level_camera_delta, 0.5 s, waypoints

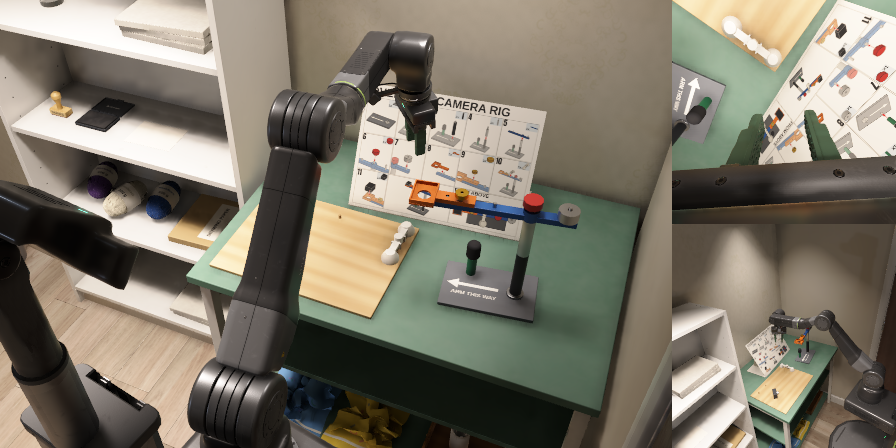R 142 883 1231, 7 99 9, -29 -7 96, 40. Camera 1143, -2 67 74, 100 3 0

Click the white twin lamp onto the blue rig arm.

R454591527506462493500
